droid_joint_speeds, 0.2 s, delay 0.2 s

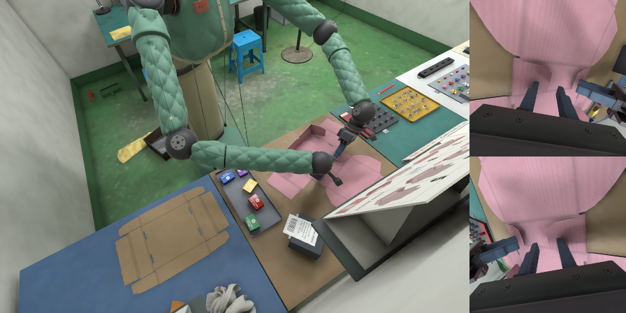R joints 51 30 -66 75 84 -63 33, 868 -85 32, 1 53 -85, -2 -85 -53, 35. L joints 54 26 -71 73 85 -62 34, 870 23 32, -1 -53 -85, -2 -85 53, 35. Torso joints 837. Base. Camera 990 -685 905, -45 37 -81, 73 68 -9

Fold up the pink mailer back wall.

[0.18, 0.07, -0.14, 0.19, -0.25, -0.25, 0.34, 0.67, 0.19, 0.05, -0.17, 0.20, -0.30, -0.23, 0.39, 0.67, 0.000, 0.000, 0.000, 0.00]
